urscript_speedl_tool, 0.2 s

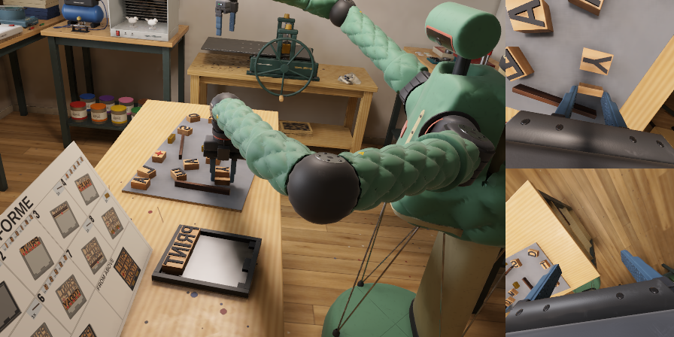R -84 353 1815, 0 100 0, 39 0 92, 110. L -37 616 1062, 0 100 0, 100 0 1, 44. Base. Camera 652, 4 48 88, 100 -8 0

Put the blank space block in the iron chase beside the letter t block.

speedl(in_tool([0.000, 0.000, 0.000, 0.00, 0.00, 0.00]), a=5) # right
rq_move(0) # right
speedl(in_tool([0.000, 0.000, 0.000, 0.00, 0.00, 0.00]), a=5) # left
rq_move(168) # left
set_base([0.000, 0.000, 0.00])
